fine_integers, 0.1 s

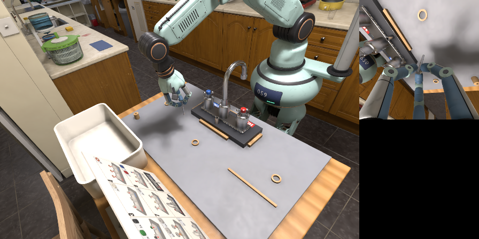R 543 -106 1018, -29 0 -96, 49 -86 -15, 9, tips 0 -12 146, 11 6 146, -12 7 146. Base. Camera 896 406 1472, -41 -63 -66, -77 62 -12
54333,-10613,101840,-29275,-7966,4309,941,0,-1226,14589,1081,577,14598,-1195,651,14603,0,0,0

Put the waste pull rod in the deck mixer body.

53882,-10135,101835,-29262,-7996,4303,0,0,-438,14237,95,82,14045,-226,43,14069,-6,-1,0
